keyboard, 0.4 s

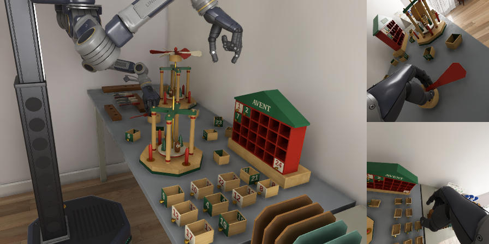R 122 125 824, 0 100 0, 100 0 -8, 22, tips 15 21 124, 15 73 126, 7 43 74, -10 40 66, -21 39 59. L -163 514 1422, -2 100 -4, -60 2 80, 13, tips 16 -33 124, 23 -61 126, 6 -61 125, -11 -43 56, -22 -42 51. Base. Camera 568, 1 37 93, 100 -4 0

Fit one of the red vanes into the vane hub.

L> a1 r9 z3 thumb -1 1 0 index 1 0 0 ring 1 4 5 little 0 1 4
